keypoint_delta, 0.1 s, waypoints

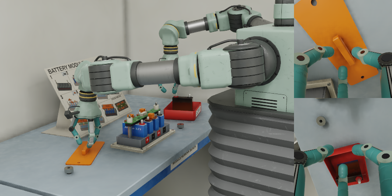R 91 382 1749, 0 100 -1, -45 0 90, 37, tips 0 -27 146, 23 13 146, -23 13 147. L -219 489 1417, -7 100 0, -99 -7 12, 36, tips 0 26 146, 23 -13 147, -23 -14 147. Base. Camera 1392, -1 23 97, 100 2 0

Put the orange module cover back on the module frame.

R500500500502500496499499505t500500500i499500500m500500500 L500517501496500500505501499t500500500i500500500m500500500 B499500500
